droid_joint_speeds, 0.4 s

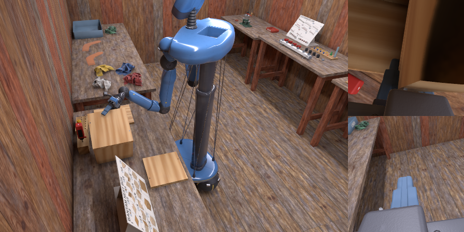R joints 46 -3 141 1 -64 0, 408 -557 361, 67 -69 -27, -72 -70 0, 0. L joints 40 0 128 -53 -71 146, 312 632 314, -2 97 -26, -27 25 93, 22. Torso joints 667. Base. Camera -718 1583 1300, 39 -70 -60, -87 -49 2

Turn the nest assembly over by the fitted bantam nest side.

[0.02, 0.00, -0.01, 0.02, 0.00, -0.01, 1.00, 0.32, 0.27, 0.32, 0.80, -0.59, -0.16, 1.00, 0.000, 0.000, 0.000, 0.000]
